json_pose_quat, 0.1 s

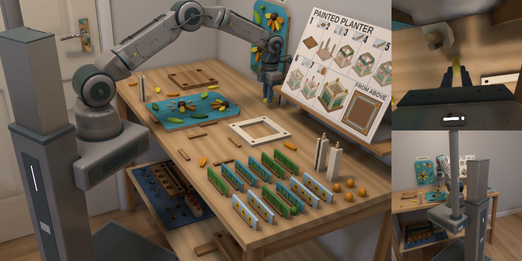R 639 -331 47, 1 0 -100, -55 -84 0, 19. Base. Camera -777 -992 739, 72 51 -48, 58 -82 -1
{"arm": {"position": [0.639, -0.331, 0.047], "rotation": [0.001, 0.958, -0.286, 0.004], "gripper": 0.019}, "base": [0.000, 0.000, 0.000]}

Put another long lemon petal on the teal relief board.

{"arm": {"position": [0.613, -0.302, 0.074], "rotation": [0.001, 0.964, -0.267, 0.004], "gripper": 0.000}}
